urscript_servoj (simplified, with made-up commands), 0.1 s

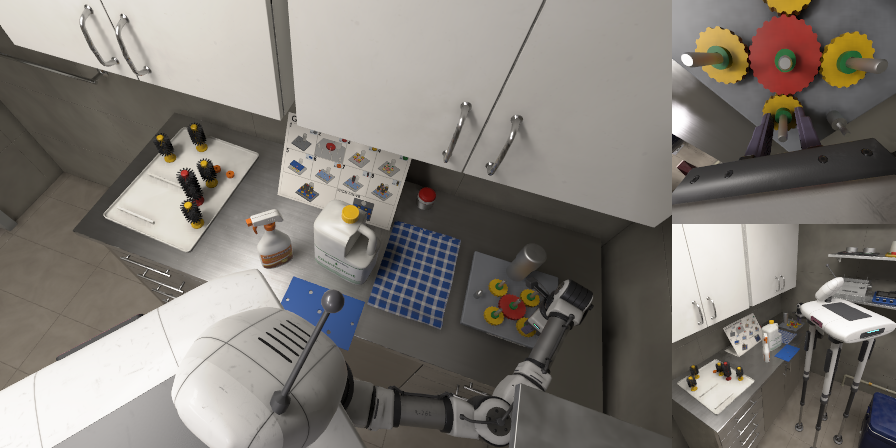R joints 46 86 -81 66 83 -97 103, 862 -152 46, -1 0 -100, 99 11 -1, 31. Torso joints 682. Base. Camera 181 -110 1124, 31 43 -85, 84 -55 3
servoj([0.8063, 1.5052, -1.4217, 1.1518, 1.4505, -1.6891, 1.7910])
rq_move(184)
set_torso([0.682])
set_base([0.000, 0.000, 0.0000])

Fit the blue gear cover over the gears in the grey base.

servoj([0.8163, 1.5116, -1.4217, 1.1556, 1.4582, -1.6796, 1.7769])
rq_move(173)
set_torso([0.686])
